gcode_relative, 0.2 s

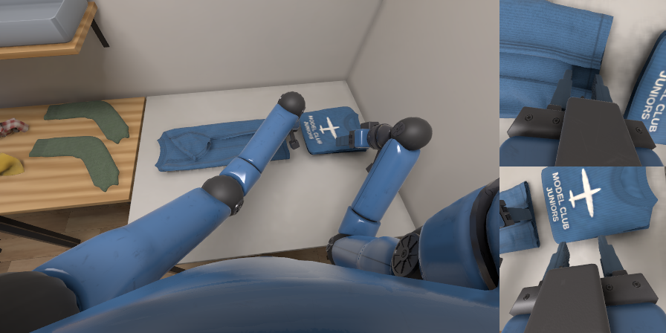R 478 -368 894, 52 15 -84, 1 -98 -17, 50. L 594 -174 807, 28 0 -96, 1 -100 0, 35. Base. Camera 96 -8 1483, 48 -5 -87, -11 -99 0

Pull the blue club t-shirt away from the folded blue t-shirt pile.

T2 G91 G1 X0.7 Y0.7 Z-6.9
